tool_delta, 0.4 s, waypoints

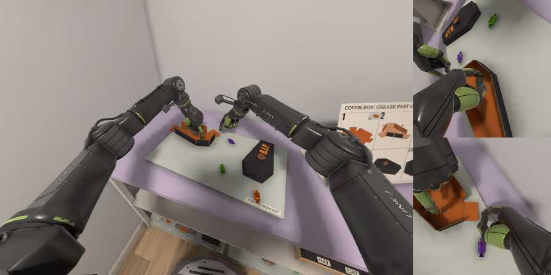R 93 425 505, -12 95 -30, -17 28 95, 0, tips 33 78 95, 28 110 121, 5 41 64, -10 38 59, -22 37 54. L -74 422 525, -21 96 20, -91 -26 31, 0, tips 32 -78 94, 29 -110 121, 6 -40 63, -10 -37 59, -22 -37 55. Base. Head 8 41. Camera 483, 0 66 75, 100 0 0

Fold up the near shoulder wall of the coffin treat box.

R497505516501500500500t500500500i500500500m500499501r500499501l500500500 L499495518500499500500t500500500i500500500m500500500r500500500l500500500 B500500500
